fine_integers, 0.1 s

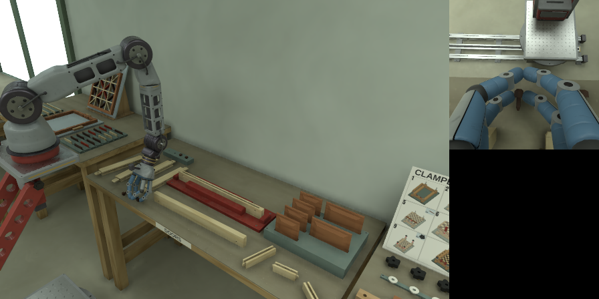R 422 -195 40, -55 -1 -84, -4 100 2, 0, tips 18 -7 146, 18 6 146, -18 4 146, -18 -21 147. Base. Camera -255 -1232 872, 69 56 -45, 63 -77 1
42203,-19513,3992,628,-25624,-101,0,1845,-696,14567,1842,594,14612,-1842,423,14607,-1842,-2128,14664,0,0,0

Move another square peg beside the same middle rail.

42235,-19545,2664,641,-25651,-48,0,1845,-434,14390,1842,146,14420,-1842,-29,14407,-1842,-1671,14480,2,-7,-2
